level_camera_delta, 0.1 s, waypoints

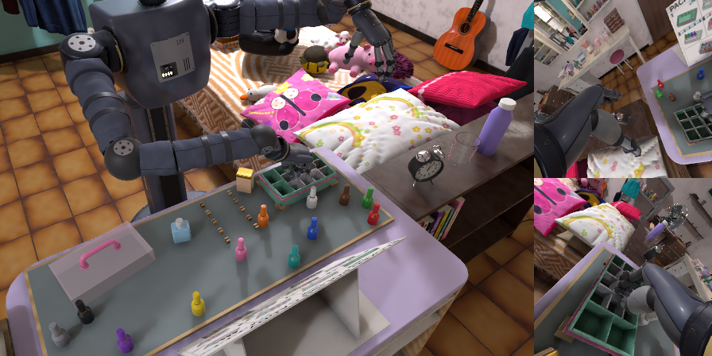R 98 769 847, 9 99 7, 82 -11 56, 0, tips 15 39 124, 24 54 125, 6 53 125, -10 43 56, -22 42 51. L 264 492 948, 0 100 0, -67 0 74, 96, tips 15 12 123, 21 -106 124, 4 -106 125, -13 -107 122, -28 -104 102. Base. Camera 831, 2 68 73, 100 -3 0

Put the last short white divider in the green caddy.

R500503500500500500500t500499500i500501500m500501500r500499500l500500500 L500500499 B500500500
